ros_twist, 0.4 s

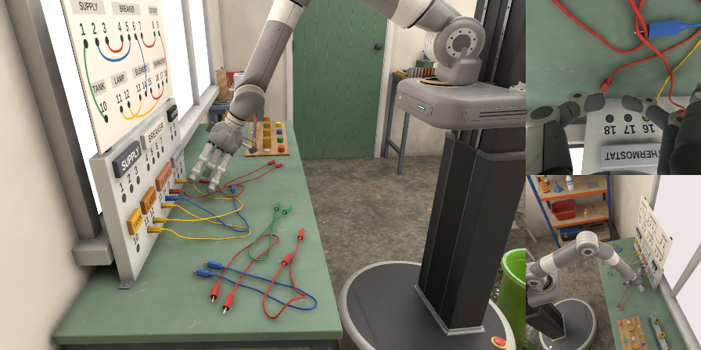R 739 -80 43, 53 0 -85, 10 99 7, 22, tips 0 -24 158, 30 122 159, 0 22 160, -30 124 157. Camera 623 925 479, -5 -91 -41, -100 7 -4

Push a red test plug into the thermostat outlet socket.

twist: {linear: {x: 0.027, y: 0.032, z: -0.039}, angular: {x: 0.01, y: 0.06, z: 0.52}}
gripper: {position: 0.023}
thumb: {thumb_x: 0.000, thumb_y: 0.000, thumb_z: 0.000}
index: {index_x: 0.000, index_y: 0.000, index_z: 0.000}
middle: {middle_x: 0.000, middle_y: 0.000, middle_z: 0.000}
ring: {ring_x: 0.000, ring_y: 0.000, ring_z: 0.000}
